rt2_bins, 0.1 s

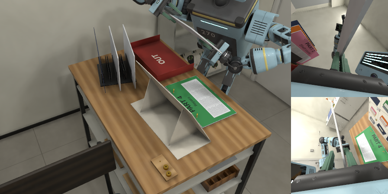R 556 -34 438, -12 88 -45, 62 -29 -73, 34. L 468 69 313, 17 -87 46, -62 27 74, 5. Base. Camera 1614 572 1020, -60 -45 -66, -60 80 0

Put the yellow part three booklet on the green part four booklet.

0 128 128 128 128 128 128 165 128 128 128 128 128 128 255 128 128 128
